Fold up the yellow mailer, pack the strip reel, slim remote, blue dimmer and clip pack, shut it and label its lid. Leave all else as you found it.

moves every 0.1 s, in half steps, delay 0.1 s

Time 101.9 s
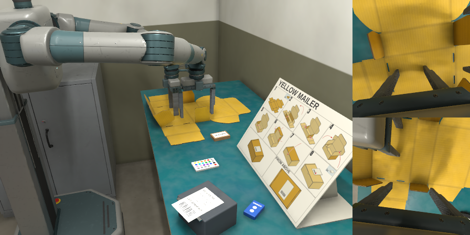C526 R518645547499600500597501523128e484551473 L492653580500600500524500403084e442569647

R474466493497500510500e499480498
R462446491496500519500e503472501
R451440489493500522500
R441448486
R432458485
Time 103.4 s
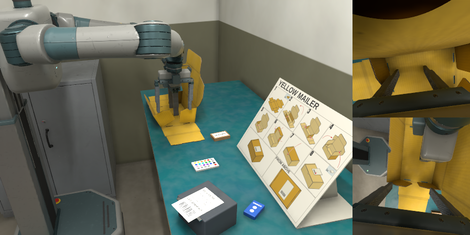C526 R493634541497600499597504523128e483542461 L492653580500600500524500403084e442568647

R514514503499500498500
R515518505499500498471
R510524503501500497500
R505528502500500496483
hold
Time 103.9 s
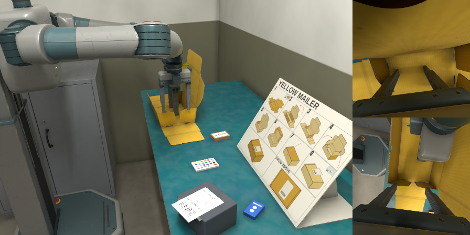C526 R495635542500600500597500524078e483543461 L492653580500600500524500403084e442568647

R499522498500500500486
hold
R500518500500500500500
hold
hold
L496476501500502500460
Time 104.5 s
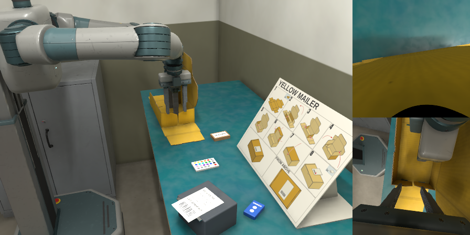C526 R495636542500600501597500524064e483544461 L492653580500600500524500403084e442568647

L496430501500502500460
L494384502500500500460e503436518
L491362505500500500460e500422523
L464384523498500501460e486432542
L435416542499500503489e467450564
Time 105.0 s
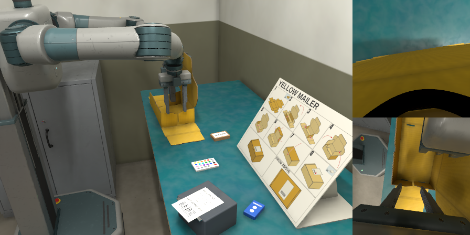C526 R495636542499600501597500524064e483544461 L490634581501600500524500403000e442557651

L403454561e447474585
L390478570e437486591
L381496576
L381502576
L384516573501500502500
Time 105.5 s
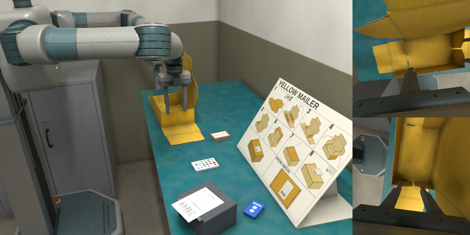C526 R495636542499600500597500524064e483544461 L469628595501600500524499403000e429553670

L393536567
L422574547
L460600528
L501584515e490544502
L530550512e505520492
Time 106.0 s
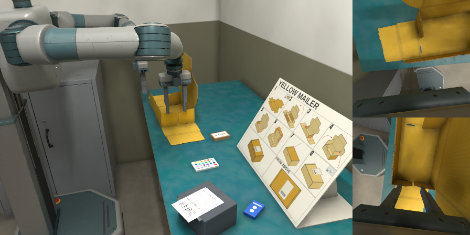C526 R495636542500600500597500524064e483544461 L455641605500600500524500403000e417562680

L554516513
L564504512
L570500503
L571498490
L565498473
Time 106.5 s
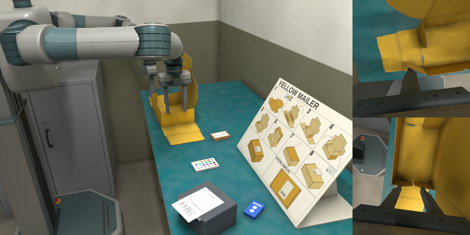C526 R495636542500600500597500524064e483544461 L467644606499600500524500403000e421562676

L557498459
L544498442
L529500431
L513500422e546504446
R501518497 L497502415e539506451
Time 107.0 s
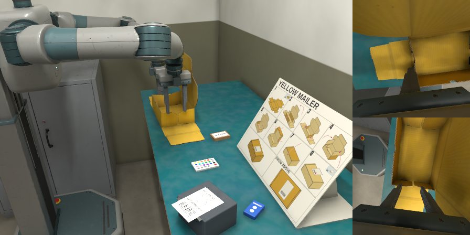C526 R496636542500600500597500524063e483544461 L475643595499600500524501403000e431563665

L485500429
L477498445
L478500466
L481500479
hold
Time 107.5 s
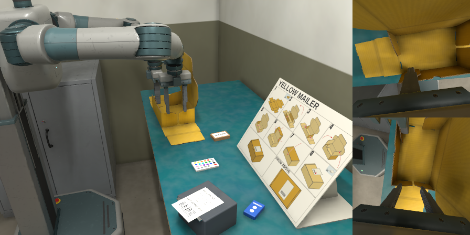C526 R495636542500600501597500524064e483544461 L472643585500600500524500403000e435563660

hold
hold
hold
L502456499
L508416510
L514400546
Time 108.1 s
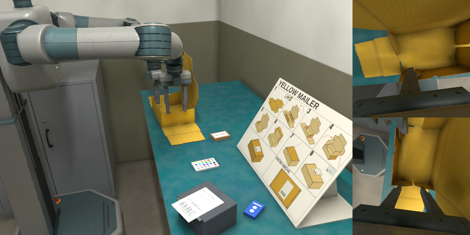C526 R496636542499600501597500524063e483543461 L472641584500600500524500403000e436561660

L514422587e461446560
L510456620
L508480636
L504496642
L501506641
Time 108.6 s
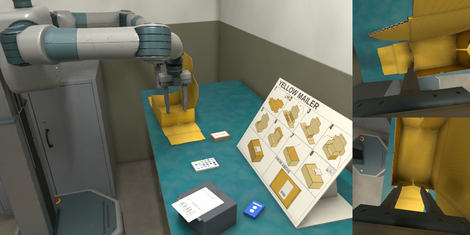C526 R496636542500600501597500524063e483544461 L475628604500600500524500403000e424553675

L496518639e423502566
L491530637e419506563
L485544632e423510556
L483560622
L488586590
